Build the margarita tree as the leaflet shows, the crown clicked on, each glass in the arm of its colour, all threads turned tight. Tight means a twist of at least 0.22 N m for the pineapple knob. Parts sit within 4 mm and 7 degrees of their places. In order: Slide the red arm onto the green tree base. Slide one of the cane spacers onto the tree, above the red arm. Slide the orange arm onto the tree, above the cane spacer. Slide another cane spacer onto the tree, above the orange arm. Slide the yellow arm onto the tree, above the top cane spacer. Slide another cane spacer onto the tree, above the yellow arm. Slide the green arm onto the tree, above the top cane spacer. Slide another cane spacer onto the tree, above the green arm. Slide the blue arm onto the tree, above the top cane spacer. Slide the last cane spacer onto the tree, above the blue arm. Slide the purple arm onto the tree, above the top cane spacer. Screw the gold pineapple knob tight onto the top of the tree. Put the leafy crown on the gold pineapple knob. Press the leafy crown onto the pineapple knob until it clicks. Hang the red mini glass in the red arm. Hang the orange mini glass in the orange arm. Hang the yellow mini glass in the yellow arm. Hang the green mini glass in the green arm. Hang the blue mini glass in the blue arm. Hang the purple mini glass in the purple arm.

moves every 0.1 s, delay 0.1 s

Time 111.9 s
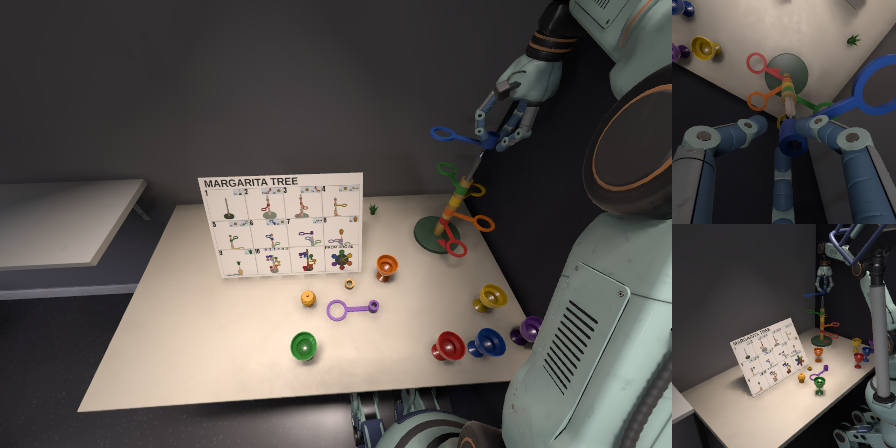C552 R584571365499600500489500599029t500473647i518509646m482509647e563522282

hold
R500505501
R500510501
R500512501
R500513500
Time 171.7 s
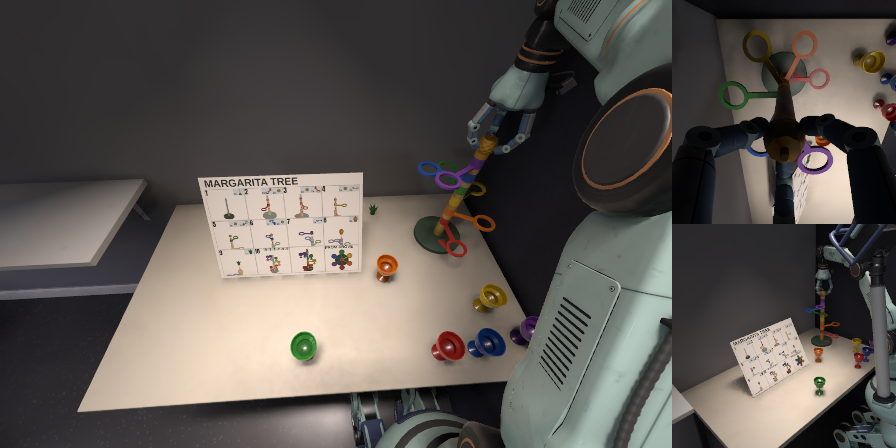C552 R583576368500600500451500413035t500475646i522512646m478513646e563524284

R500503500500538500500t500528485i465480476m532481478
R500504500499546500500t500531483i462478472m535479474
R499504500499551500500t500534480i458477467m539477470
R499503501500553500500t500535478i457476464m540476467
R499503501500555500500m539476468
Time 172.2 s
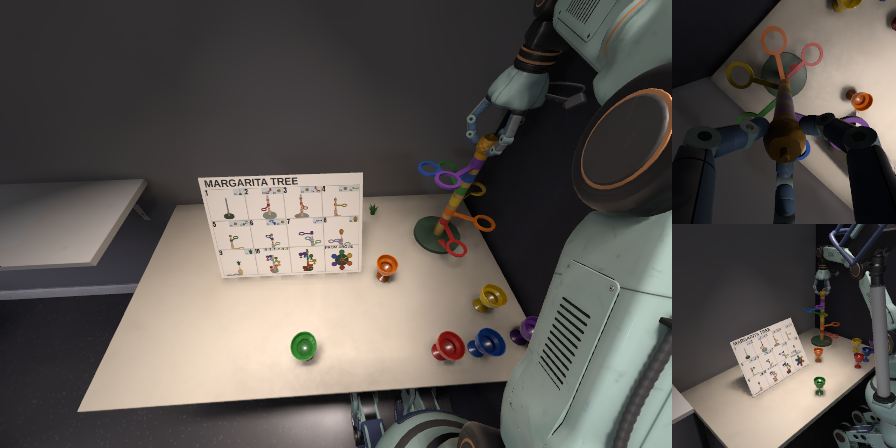C552 R583576368500600500402500479034t500476646i522512646m478514645e562524284

R500504501500556501500
R500504501500556501500
R499504501499555500500
R499504501499555500500
R500504501500555500500
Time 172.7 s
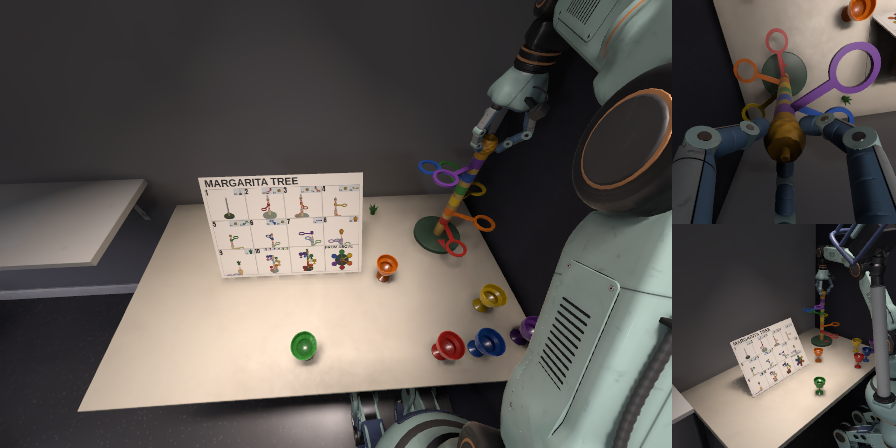C552 R583576368500600500432500573034t500476645i522512646m478514645e563524284

R500504501500555500500
R500504501500556501500
R500504501500556501500
R500505501500556500500
R500505501500555500500
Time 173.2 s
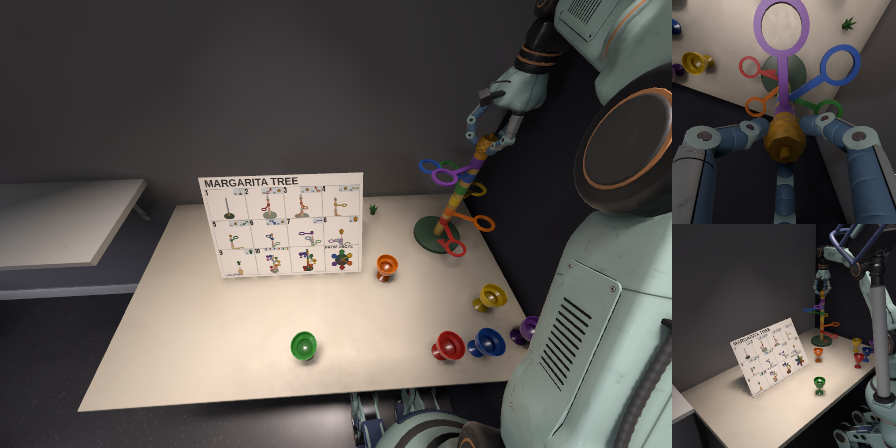C552 R583576368500600500536500593034t500476645i523512646m479514645e563524284

R501505501500555500500
R501505501500556500500
R501505501499555500500t500534480i456478465m538474468
R501506501500545501500
R501506501500533500500
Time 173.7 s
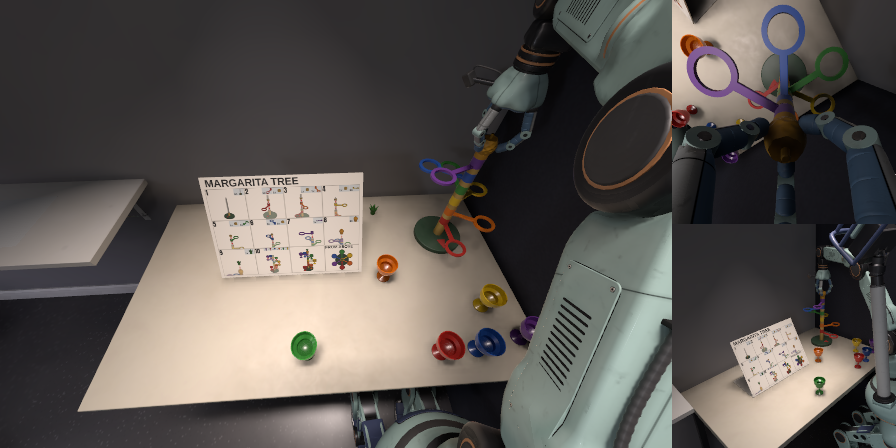C552 R583577368499600501594500534034t500476645i523511646m479515645e563523284

R501505500500519500500
R501505501499508500500
Ri455479464m537472468
hold
R501506500500503500500
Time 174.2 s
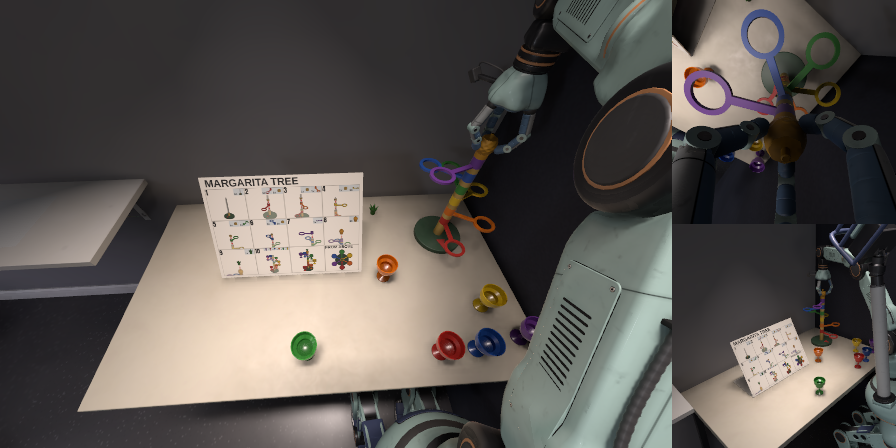C552 R583576368500600501598500518034t500476645i523511646m479515645e563524284

R501506500500512500500i454480464
R501505500499524500500
R501505500499537500500
R501506500500547500500
R501506500500552500500i454481464m536471468
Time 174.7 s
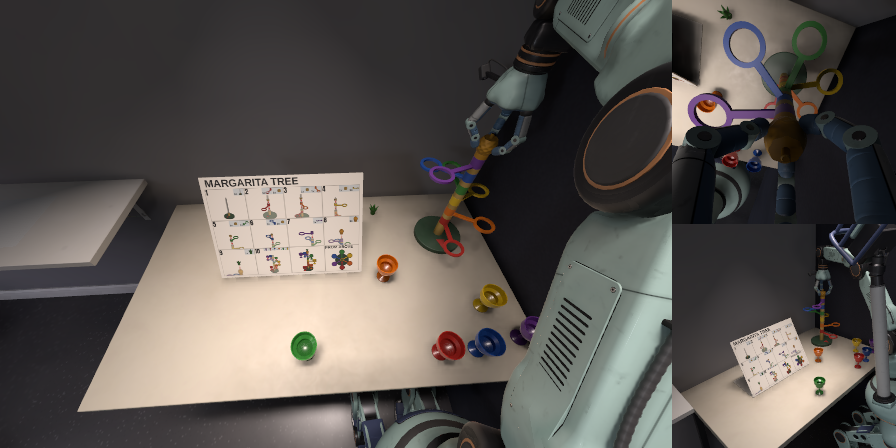C552 R583577368500600501592501460034t500476645i524511646m480515645e562523284

R501505500499551500500
R501505499499543500500
R501505499499533500500
R501505499500519500500t501534480i451484464m533469469
hold
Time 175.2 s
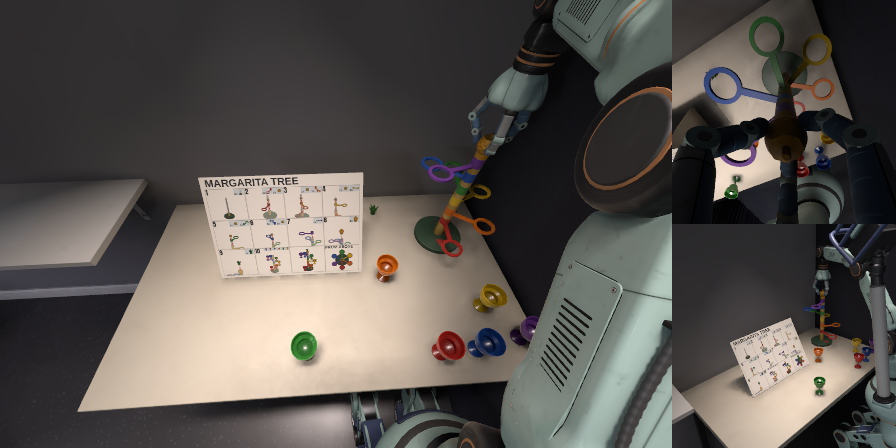C552 R583577368500600501557501418034t500476645i526508646m483517644e562523283

R501505500499503500500t501534480i449486464m530467470
hold
hold
hold
Rt501534480i450486463m531467469
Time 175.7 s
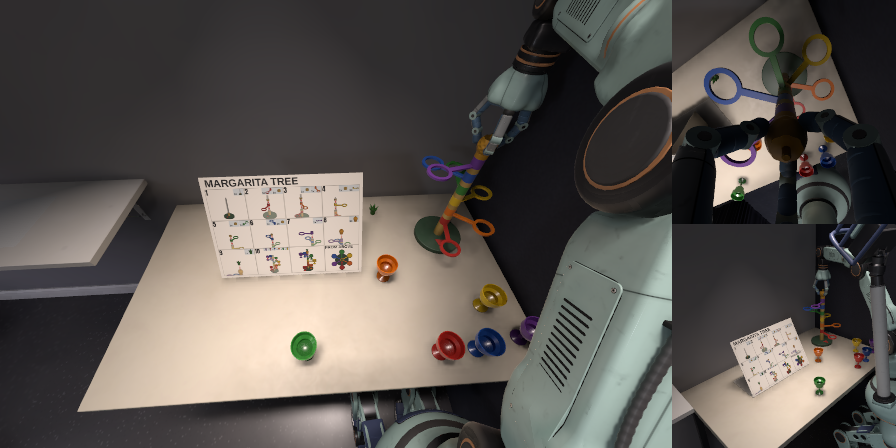C552 R583577368500600501556501417034t500476645i525510646m481515644e562523284

Rt501534480i450486463m531467469
R501506500499500500500t501534480
R501506500499496500500t501534480m532467469
R501505500499493500500t501534480
R501505500500491500500t501534480
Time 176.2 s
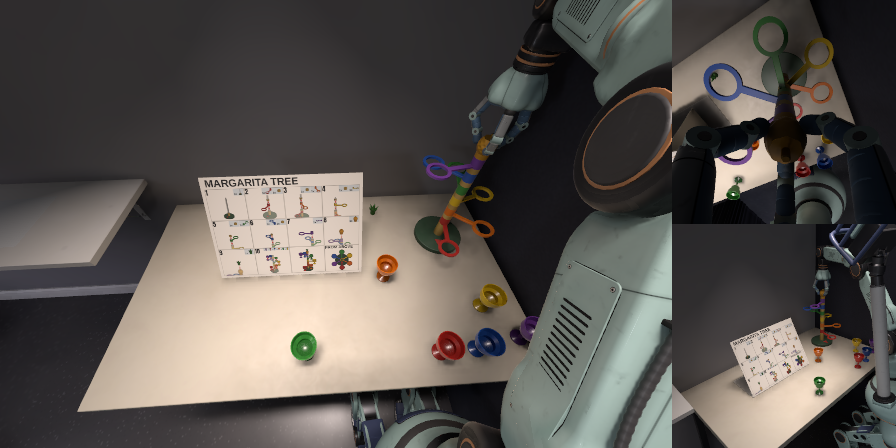C552 R583577368500600501563500422034t500476645i522513646m477513645e562524284

R500505499500492500500t501534480m535469468
Rt501534480i454482464m537470468
Rt501534480i456481465
Rt501534480m539472468
Rt501534480i457480465
R499505499499501500500t500502497i485495492m512490493
Rt500469502i515509501m484509501
Rt500465503m484509501
